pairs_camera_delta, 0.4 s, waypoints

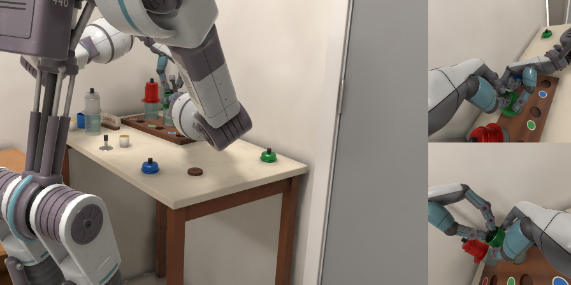R -154 -157 2028, -62 -2 79, 78 -15 61, 30, tips 22 23 153, 22 90 155, 9 56 79. L -158 -208 2017, -5 95 29, -99 -1 -15, 9, tips 22 -43 153, 34 -71 154, 9 -73 154. Base. Camera 581, 4 -95 -30

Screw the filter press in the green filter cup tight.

R: position x=+1 y=+3 z=+1 rotation rx=-0.1 ry=+0.0 rz=+0.0 grip=-15 thumb thumb_x=-1 thumb_y=+13 thumb_z=-2 index index_x=+2 index_y=-14 index_z=-3 middle middle_x=+0 middle_y=+0 middle_z=+0 | L: position x=+1 y=+0 z=-1 rotation rx=+2.3 ry=-44.0 rz=-13.9 grip=+3 thumb thumb_x=+0 thumb_y=+1 thumb_z=+0 index index_x=+0 index_y=-4 index_z=+0 middle middle_x=+0 middle_y=-1 middle_z=+0 | base forward=+0 left=+0 turn_left=+0.0
